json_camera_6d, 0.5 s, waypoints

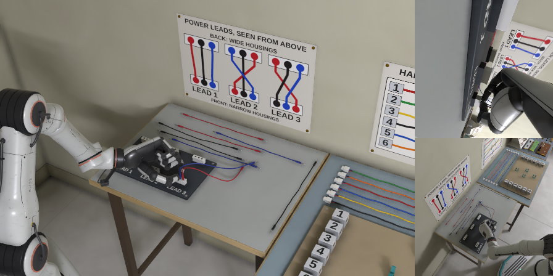R -80 121 1741, 84 52 -14, 48 -62 62, 0, tips 23 53 155, 26 76 158, 9 64 89, -14 61 80, -31 59 73. Base. Camera 2030, -6 -77 -64
{"arm": {"position": [-0.080, 0.121, 1.741], "rotation": [-0.237, 0.590, 0.772, 0.480, -0.619, 0.621], "gripper": 0.000, "thumb": [0.023, 0.053, 0.155], "index": [0.026, 0.076, 0.158], "middle": [0.009, 0.064, 0.089], "ring": [-0.014, 0.061, 0.080], "little": [-0.031, 0.059, 0.073]}, "base": [0.000, 0.000, 0.000]}

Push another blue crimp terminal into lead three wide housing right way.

{"arm": {"position": [-0.087, 0.114, 1.740], "rotation": [-0.236, 0.591, 0.771, 0.480, -0.620, 0.621], "gripper": 0.006, "thumb": [0.024, 0.047, 0.154], "index": [0.025, 0.086, 0.157], "middle": [0.009, 0.062, 0.104], "ring": [-0.014, 0.057, 0.091], "little": [-0.031, 0.057, 0.079]}, "base": [0.000, 0.000, 0.000]}
